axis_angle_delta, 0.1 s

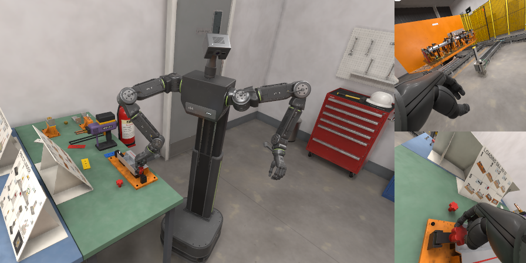R 405 -208 103, 1 1 -100, 61 -80 0, 0, tips -10 38 97, 18 50 106, 6 37 56, -8 35 50, -18 34 45. L 191 483 222, 37 -17 -91, -76 -61 -20, 18, tips 12 -24 105, 17 -55 105, 3 -54 105, -10 -55 102, -23 -56 92. Base. Camera 1304 506 1009, -80 -35 -49, -44 89 10

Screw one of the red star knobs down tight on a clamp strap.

right position: -0.8 -0.7 -0.1; rotation: -0.22 0.12 0.97 3.8; gripper: 3.9; thumb: 2.0 -3.7 0.7; index: -0.4 2.7 -0.1; middle: 0.0 -0.1 0.6; ring: 0.0 -0.2 0.6; little: 0.1 -0.2 0.5
left position: -0.2 -0.2 0.1; rotation: 0.52 -0.85 -0.07 0.2; gripper: 1.8; thumb: 0.0 0.0 0.0; index: 0.0 0.0 0.1; ring: 0.0 0.0 0.0; little: 0.0 0.0 0.0
base: 0.0 0.0 0.0
